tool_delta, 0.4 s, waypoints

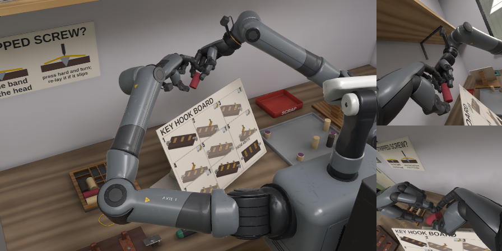R 41 686 1194, -41 67 -62, -59 33 74, 9, tips 17 28 123, 25 62 125, 6 45 64, -14 42 57. L 11 678 1169, 56 72 41, -28 63 -73, 38, tips 17 -9 124, 27 -83 125, 6 -44 74, -13 -40 67. Base. Camera 1793, 1 60 80, 100 -1 0

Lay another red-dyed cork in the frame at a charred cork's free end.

R500500500500500500491t502509498i499492498r500500500 L500499515500500500492t500496500i500507500m500500499r500500500
